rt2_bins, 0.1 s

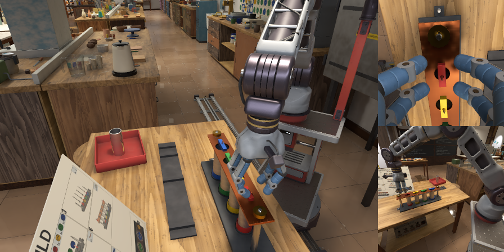R 912 89 182, 0 1 -100, 68 -74 0, 29, tips 18 -23 146, 18 23 146, -18 23 147, -18 -23 147. Base. Camera 1343 219 572, -71 -51 -48, -57 82 -2

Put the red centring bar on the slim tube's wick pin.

0 139 139 135 128 128 129 195 128 128 128 128 128 128 128 128 128 128 128 128 128 128 128
